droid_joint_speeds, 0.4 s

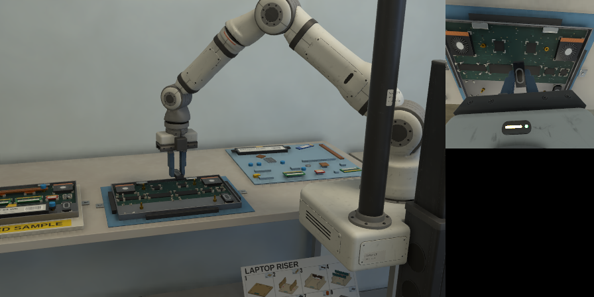R joints -49 46 88 0 44 41, 462 456 897, 1 1 -100, 13 -99 0, 21. Torso joints 537. Base. Camera -994 756 1430, 91 -28 -30, -28 -96 1

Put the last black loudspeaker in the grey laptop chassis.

[-0.36, 0.19, -0.40, -0.03, 0.20, 0.55, 0.86, 0.000, 0.000, 0.000, 0.000]
